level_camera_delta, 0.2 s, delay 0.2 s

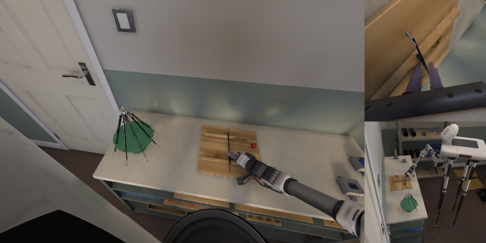R 250 675 394, -38 55 74, -74 -67 12, 16. Base. Head 30 47. Camera 710, 0 73 68, 100 0 0

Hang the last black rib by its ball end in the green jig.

R500502502500500500484 B500500500
